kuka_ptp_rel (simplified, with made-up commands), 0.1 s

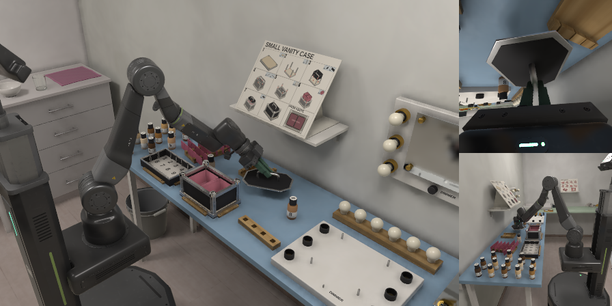R joints 19 35 98 -73 27 107, 592 -307 90, 39 -59 -71, 88 47 9, 10. Torso joints 245. Base. Camera -387 -1127 908, 60 63 -50, 73 -69 0

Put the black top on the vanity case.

PTP_REL {A1 -2.15, A2 -1.90, A3 0.84, A4 2.40, A5 2.96, A6 0.05}
GRIP(0.0)
